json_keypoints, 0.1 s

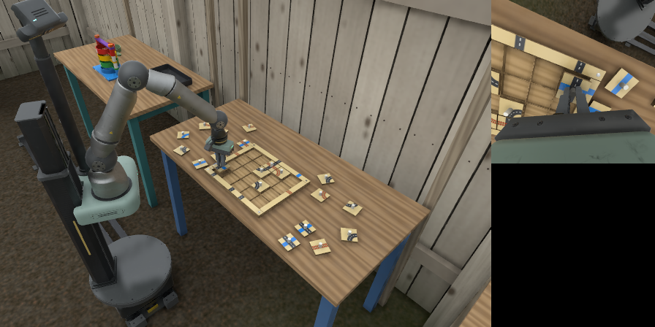R 509 -21 839, 0 0 -100, -78 63 0, 10. Base. Camera 285 -1169 1809, 22 74 -64, 96 -28 0
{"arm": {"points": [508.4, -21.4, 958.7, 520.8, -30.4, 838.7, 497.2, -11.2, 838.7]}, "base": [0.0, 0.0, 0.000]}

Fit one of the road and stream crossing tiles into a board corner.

{"arm": {"points": [508.5, -21.3, 954.6, 517.1, -27.3, 834.6, 501.3, -14.4, 834.6]}}
